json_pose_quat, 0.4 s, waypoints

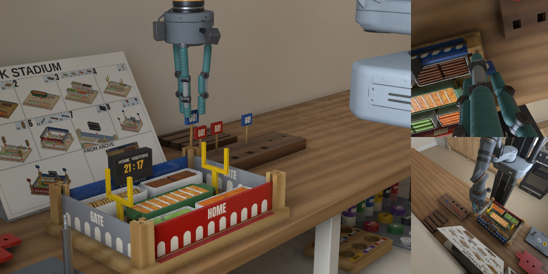R 567 100 176, 0 -2 -100, 49 -87 2, 30. Base. Camera -331 953 456, 68 -68 -27, -71 -71 0
{"arm": {"position": [0.567, 0.100, 0.176], "rotation": [0.009, 0.967, 0.254, 0.000], "gripper": 0.030}, "base": [0.000, 0.000, 0.000]}

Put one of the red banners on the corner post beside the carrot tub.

{"arm": {"position": [0.582, 0.067, 0.233], "rotation": [0.009, 0.967, 0.254, -0.001]}, "base": [0.000, -0.001, 0.000]}
